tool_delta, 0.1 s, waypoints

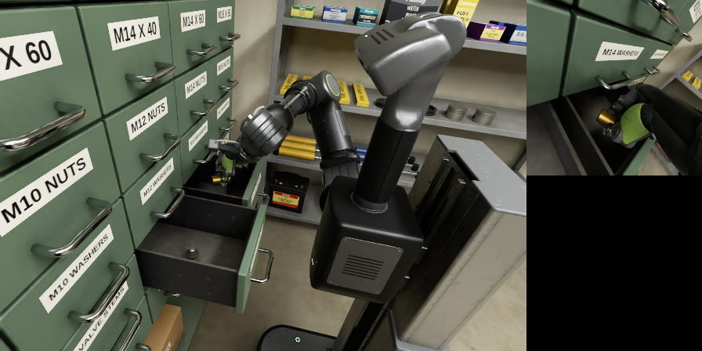R -64 398 571, -24 97 -4, -27 -2 96, 17, tips 16 33 112, 25 66 113, 7 66 114, -12 48 55, -26 46 51. Camera 524, 5 56 83, 100 -9 0

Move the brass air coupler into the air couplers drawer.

R487539568501495504486t506528487i499486496m498486494r500499500l500499500
